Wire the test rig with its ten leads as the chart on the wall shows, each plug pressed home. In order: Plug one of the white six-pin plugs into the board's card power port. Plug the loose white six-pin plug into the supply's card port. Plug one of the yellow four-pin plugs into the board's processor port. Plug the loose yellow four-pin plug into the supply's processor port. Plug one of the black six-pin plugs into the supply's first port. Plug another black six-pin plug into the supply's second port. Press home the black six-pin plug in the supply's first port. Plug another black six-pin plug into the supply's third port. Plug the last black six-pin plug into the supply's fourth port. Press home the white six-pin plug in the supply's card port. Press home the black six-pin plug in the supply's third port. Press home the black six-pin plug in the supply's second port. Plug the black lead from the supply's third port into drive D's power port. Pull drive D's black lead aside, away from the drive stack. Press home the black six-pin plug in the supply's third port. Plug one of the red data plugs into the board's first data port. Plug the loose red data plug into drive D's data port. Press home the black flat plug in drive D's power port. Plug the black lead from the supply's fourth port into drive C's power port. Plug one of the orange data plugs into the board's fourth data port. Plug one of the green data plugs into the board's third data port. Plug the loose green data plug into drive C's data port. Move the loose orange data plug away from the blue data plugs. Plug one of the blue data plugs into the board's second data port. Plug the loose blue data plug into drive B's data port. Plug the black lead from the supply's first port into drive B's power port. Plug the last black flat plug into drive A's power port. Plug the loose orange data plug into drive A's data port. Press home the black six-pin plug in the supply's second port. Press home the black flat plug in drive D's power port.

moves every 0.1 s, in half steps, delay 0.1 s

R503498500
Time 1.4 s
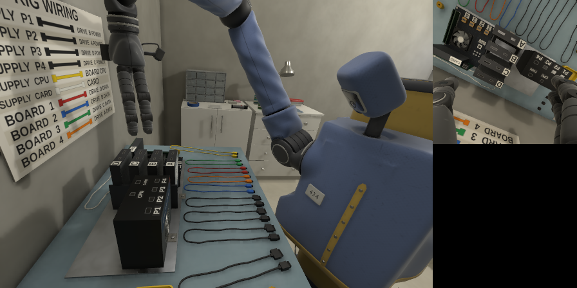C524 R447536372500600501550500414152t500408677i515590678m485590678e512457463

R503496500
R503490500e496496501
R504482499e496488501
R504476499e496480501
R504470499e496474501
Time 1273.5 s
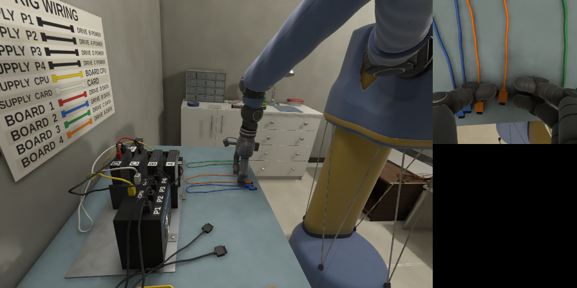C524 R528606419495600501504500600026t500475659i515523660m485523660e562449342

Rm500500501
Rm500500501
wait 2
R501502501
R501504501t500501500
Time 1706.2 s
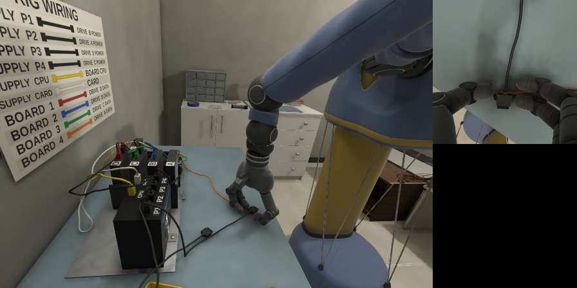C524 R529606367502600497433504574032t500472659i515526660m485526660e593446322

Rt500505500i500495500m500496500
Rt500506500m500495500
Ri500495500m500495500
Rt500503500i500495500m500495500
Rt500502500i500495500m500495500
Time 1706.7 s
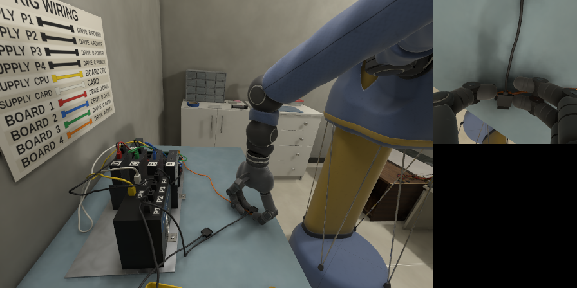C524 R530606367502600497433504574022t500477659i515522660m485522660e593446322

Rt500503500i500495500m500495500
Rt500498500i500495500m500500499
Ri500495499m500501499
Rt500498499i500495500
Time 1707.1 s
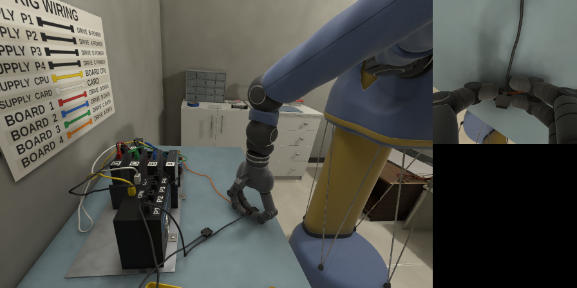C524 R530606367502600497433504574017t500478659i515516660m485519661e593446322

Ri500495500
Ri500495500
Ri500495500
Ri500495500
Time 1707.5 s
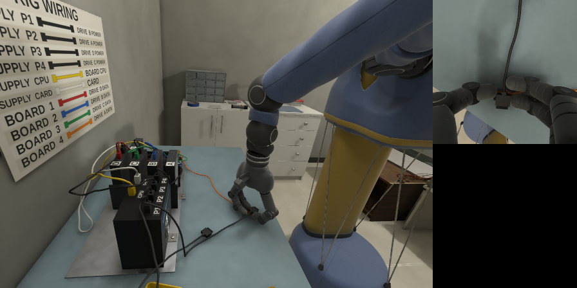C524 R530606367502600497433504574016t500476659i515510660m485520660e593446322

Ri500495500
Rt500504499i500499499m500499499
Rt500507498i500498498m500496499
hold
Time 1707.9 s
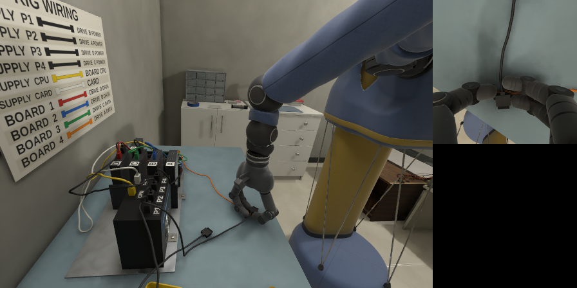C524 R530606367502600497433504574013t500477658i515505660m485520660e593446322

Rt500504499i500498499m500496499
Rt500503499i500498499
Rt500503500m500497500
Ri500498500
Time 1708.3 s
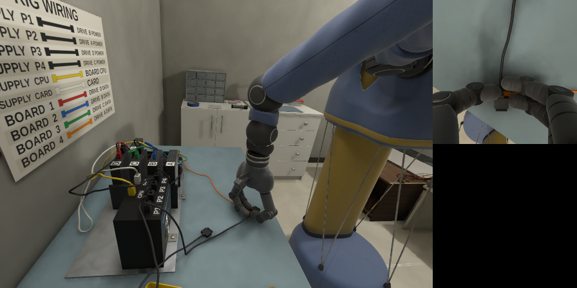C524 R530606367502600497433504574005t500482657i515504659m485517659e593446322

Ri500497500
Rt500503499m500497499
R503494503t500504499i500497499m500496499
R503488503i500497499
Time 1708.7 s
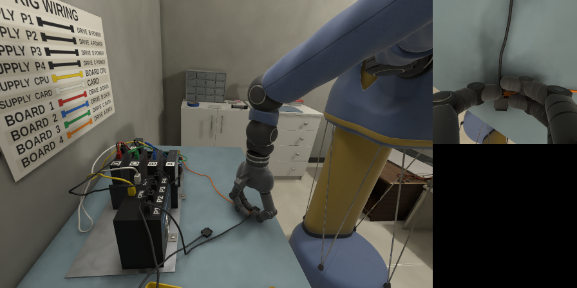C524 R530606367502600497433504574004t500483658i515502659m485516660e593446322

R501480501m500496499
R499470499t500505498i500496499m500496499
R499462499
R497456497i500497498m500495498e506474506
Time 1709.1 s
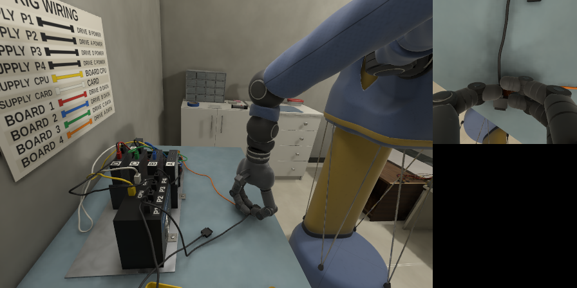C524 R529602367502600497433504574002t500484658i515502660m485515660e595443322

R499464499e503478506
R500480500
hold
Rm500497499
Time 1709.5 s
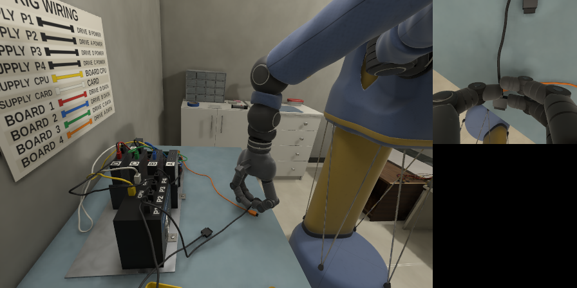C524 R529596366502600497433504574001t500484658i515502660m485514660e597438323

hold
hold
R501490501493506510500
R500482500486512520500m500496498
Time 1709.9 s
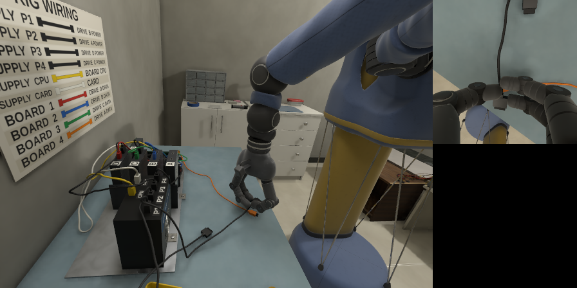C524 R529596366502600497433504574001t500485658i515502660m485514660e597438323

R501478499483514525500
R501480499483514525500t500505498
R500482497483514525500i500497498m500495498
R500482497483514525500t500506497i500496498
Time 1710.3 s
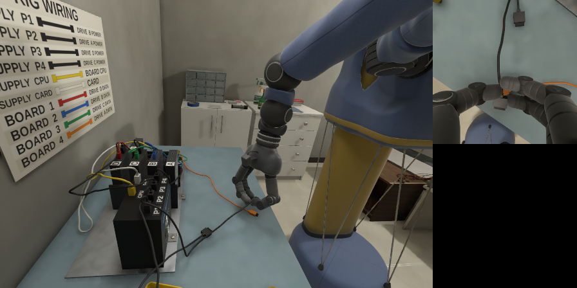C524 R528592365485598486440502580001t500485658i515502660m485514660e601435323

R500482497486514525500m500494498e528502489
R500480497487514527500t500507496i500495497m500494497e537512483
R500480497486514528500m500493497
R501482499487512527500t500508495i500494496
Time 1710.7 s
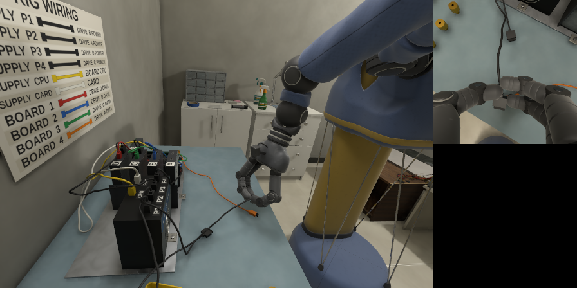C524 R527589364465591478448501585000t500485658i515502660m485513660e608434320

R503490500493508515500t500509495m500493496
hold
Rt500506497i500496498m500495498
R500496503499500501500t500504498i500498498m500498499
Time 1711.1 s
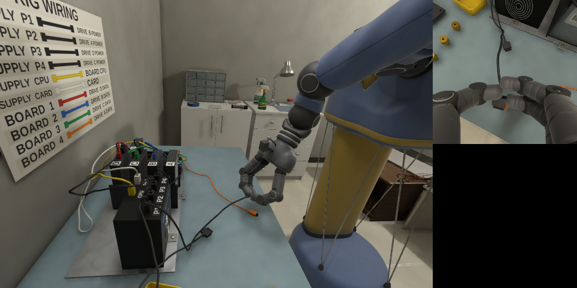C524 R527587363454585475453500588000t500485658i515502660m485512659e614438317

Ri500498499
hold
Rm500497499
hold
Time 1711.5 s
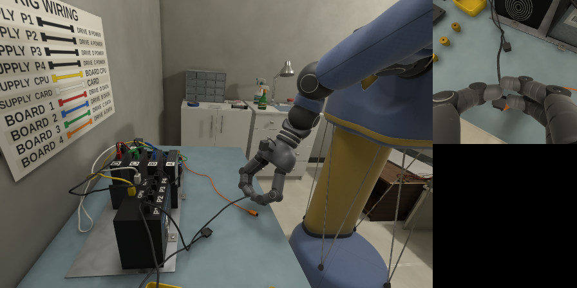C524 R526586363453585475453500588000t500485659i515502660m485513659e615438317

Ri500497498
hold
hold
Rt500505497
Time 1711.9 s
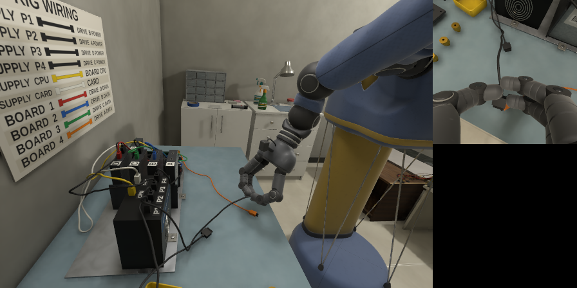C524 R526586363453585475453500588000t500485659i515502660m485513660e615438317

Rm500496498
Ri500496498
hold
hold
hold
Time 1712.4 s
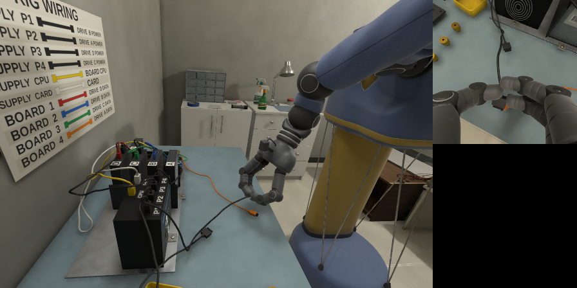C524 R526586363453585475453500588000t500485659i515502660m485512659e615438317

Rt500504498i500497499m500497499
hold
hold
hold
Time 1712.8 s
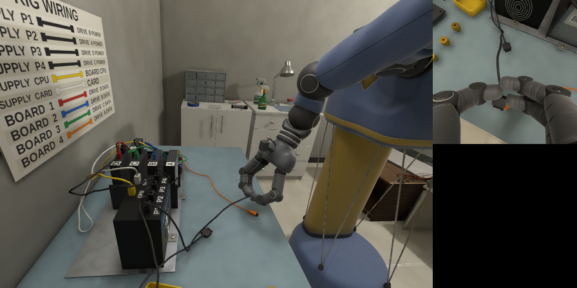C524 R526586363453585475453500588000t500485659i515502660m485512659e615438317

hold
hold
hold
hold
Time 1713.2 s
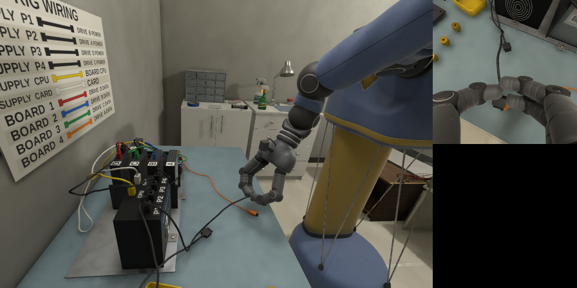C524 R526586363453585475453500588000t500485659i515502660m485513660e615438317

hold
hold
Ri500497498
hold
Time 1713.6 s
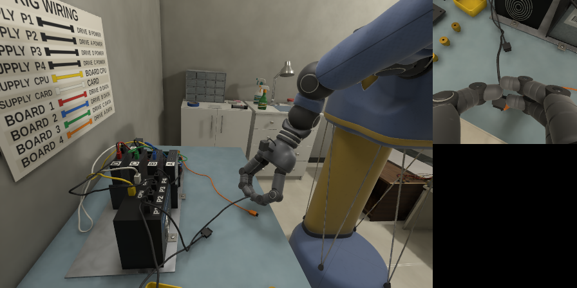C524 R526586363453585475453500588000t500485659i515502660m485513660e615438317

Rt500505497
hold
hold
hold
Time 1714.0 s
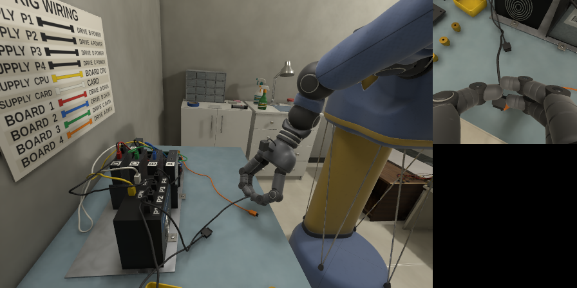C524 R526586363453585475453500588000t500485659i515502660m485513660e615438317

hold
hold
hold
hold
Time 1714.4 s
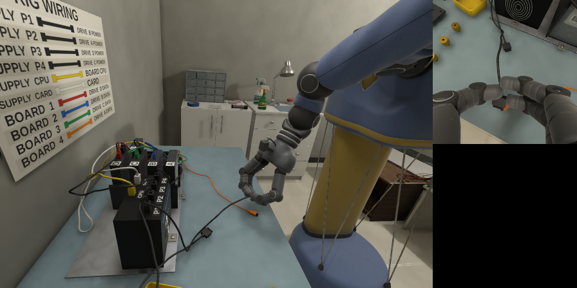C524 R526586363453585475453500588000t500485659i515502660m485513660e615438317

hold
hold
hold
hold
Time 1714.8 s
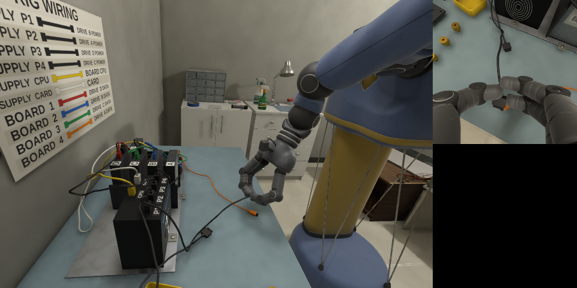C524 R526586363453585475453500588000t500485659i515502660m485513660e615438317

hold
hold
hold
hold
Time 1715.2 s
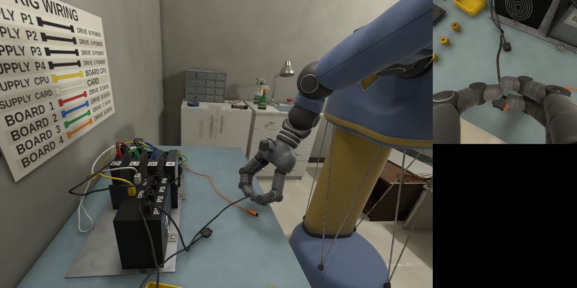C524 R526586363453585475453500588000t500485659i515502660m485513660e615438317

hold
hold
hold
hold
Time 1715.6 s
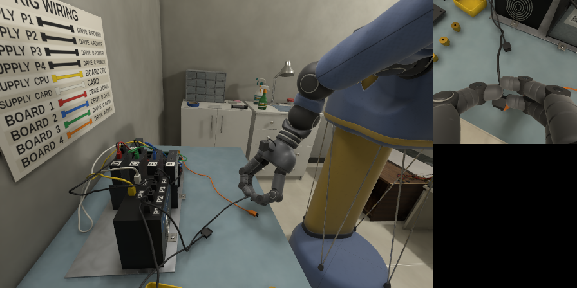C524 R526586363453585475453500588000t500485659i515502660m485513660e615438317

hold
hold
hold
hold
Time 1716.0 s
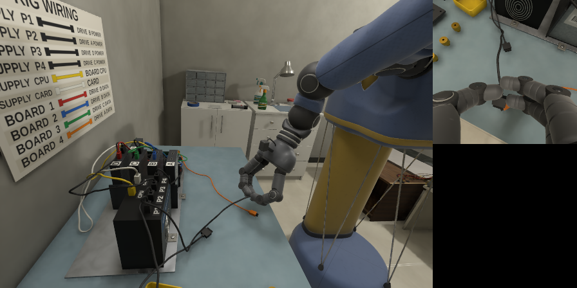C524 R526586363453585475453500588000t500485659i515502660m485513660e615438317

hold
hold
hold
hold
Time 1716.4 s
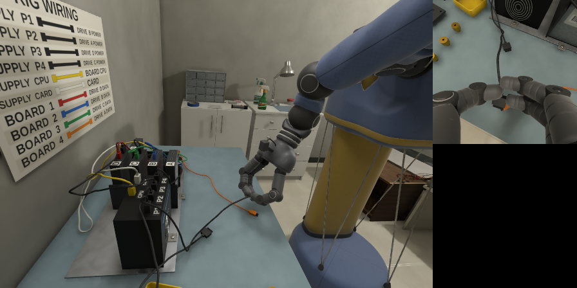C524 R526586363453585475453500588000t500485659i515502660m485513660e615438317

hold
R501498501501500499500
R501508504506494489500
R500516508509488477500
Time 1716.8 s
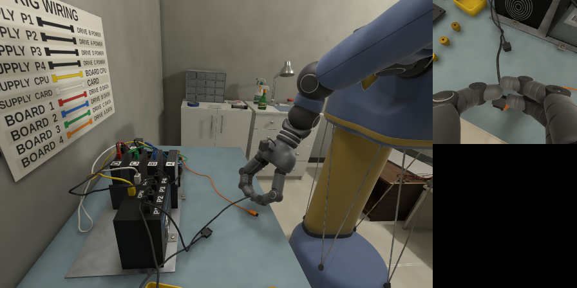C524 R526587363454585475453500588000t500485659i515502660m485513660e615438317

R498520510512484472500t500505497m500496498
R500522508513484470500t500506496i500496497m500495498
R503522509513484470500t500507496i500495497m500495498e442500523
R504520507515484469500t500505497i500497498m500497499
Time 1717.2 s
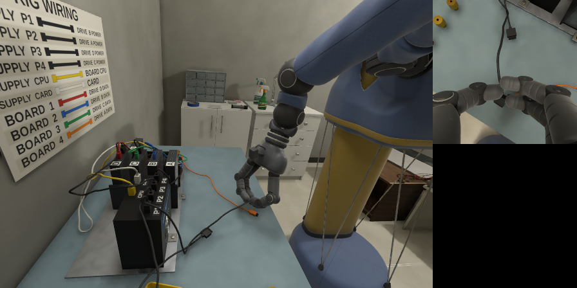C524 R527592365472594479445502583000t500486659i515502660m485511659e603436322

R501520507516484470500t500503499i500498499m500499500
R501522507516484473500
R501524507516484473500t500503498
R501524507516486473500
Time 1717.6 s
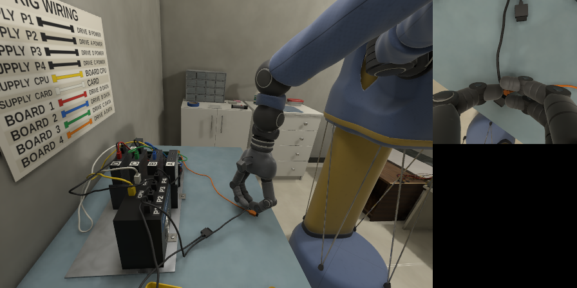C524 R527597366495599488436506577000t500485659i515502660m485512659e594438325

R500522506512490483500
R500518503506494492500
R503516503501498496500
R503514503
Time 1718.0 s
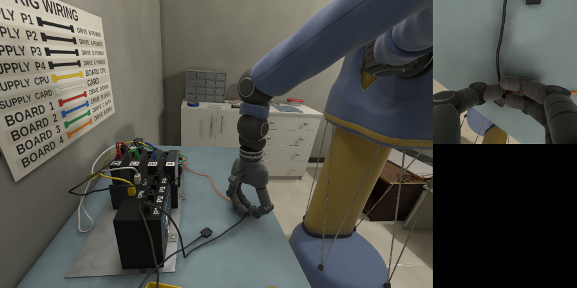C524 R528603367509600497431508572000t500485659i515502660m485512660e589444325

hold
Rt500504498m500497499
R501498501t500505498i500497498
Rt500505497m500496498
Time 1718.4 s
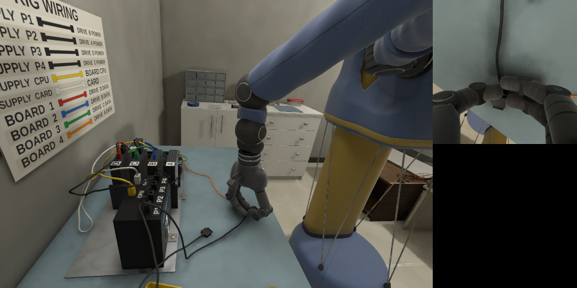C524 R528605367510599497431509572000t500485659i515502660m485513660e587446325

Rt500506497
Rt500504497i500499498m500497498
Rt500497499i500510500m500504499
Rt500489501i500519500m500512500
